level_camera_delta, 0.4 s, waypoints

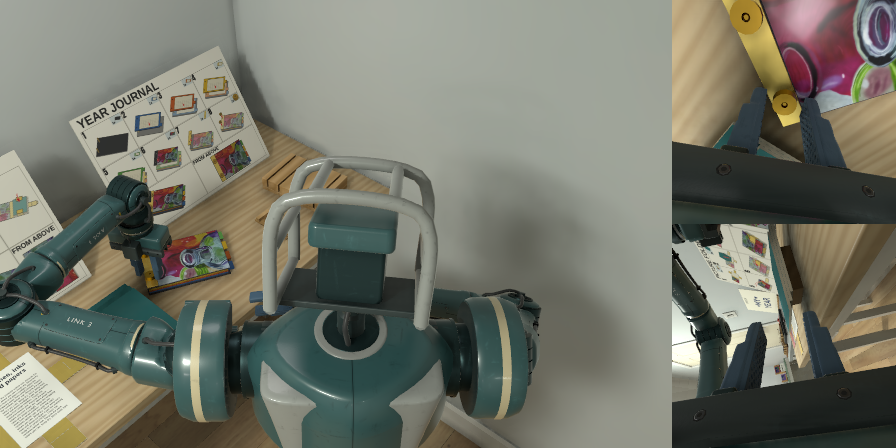R -146 1007 848, -99 17 -2, 17 98 6, 34. L -384 1028 954, 0 100 0, 97 0 -23, 31. Base. Camera 1071, 0 68 73, 100 0 0

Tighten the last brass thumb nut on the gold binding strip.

R500500500 L500501500500422500500 B500500500
